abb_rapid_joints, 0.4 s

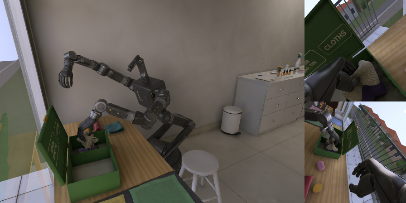R joints 143 13 -108 28 -46 83 152, 695 -133 1073, 0 0 -100, 68 74 0, 28, tips 15 26 124, 21 68 126, 4 68 125, -13 69 122, -28 71 109. L joints 96 35 -51 72 60 -80 13, 723 238 834, 0 0 -100, -97 26 0, 11, tips 18 -40 122, 20 -67 125, 4 -66 125, -13 -63 122, -28 -62 109. Torso joints 98. Base. Camera 978 1249 1419, -56 -75 -35, -80 60 -1
T_ROB_R: MoveAbsJ [143.2,12.7,-108.1,28.3,-46.2,83.1,151.5], vmax, fine, tool0;
T_ROB_R: g_MoveTo 27.6;
T_ROB_R: Set_thumb [14.8,25.6,124.1];
T_ROB_R: Set_index [20.9,68.1,125.6];
T_ROB_R: Set_middle [4.2,68.4,125.5];
T_ROB_R: Set_ring [-12.6,68.6,121.6];
T_ROB_R: Set_little [-27.9,70.6,109.0];
T_ROB_L: MoveAbsJ [95.8,34.6,-51.2,72.3,60.0,-80.0,13.0], vmax, fine, tool0;
T_ROB_L: g_MoveTo 11.3;
T_ROB_L: Set_thumb [17.7,-39.8,122.4];
T_ROB_L: Set_index [20.0,-66.6,125.3];
T_ROB_L: Set_middle [3.8,-65.6,124.9];
T_ROB_L: Set_ring [-12.9,-62.5,122.3];
T_ROB_L: Set_little [-28.0,-62.2,109.3];
Set_torso [97.7];
Set_base [0.0,0.0,0.0];

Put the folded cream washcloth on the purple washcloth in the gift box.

T_ROB_R: MoveAbsJ [143.2,12.7,-108.1,28.2,-46.2,83.2,151.5], vmax, fine, tool0;
T_ROB_R: g_MoveTo 27.9;
T_ROB_R: Set_thumb [14.9,25.3,124.2];
T_ROB_R: Set_index [20.9,68.0,125.6];
T_ROB_R: Set_ring [-12.6,69.0,121.6];
T_ROB_R: Set_little [-27.8,70.8,109.0];
T_ROB_L: MoveAbsJ [92.1,35.7,-52.8,73.5,59.4,-75.8,13.8], vmax, fine, tool0;
T_ROB_L: g_MoveTo 0.0;
T_ROB_L: Set_thumb [18.5,-62.5,112.1];
T_ROB_L: Set_index [19.9,-48.5,119.3];
T_ROB_L: Set_middle [4.0,-58.6,122.7];
T_ROB_L: Set_ring [-12.6,-60.2,121.5];
T_ROB_L: Set_little [-27.9,-63.1,109.4];
Set_base [0.1,0.0,0.0];
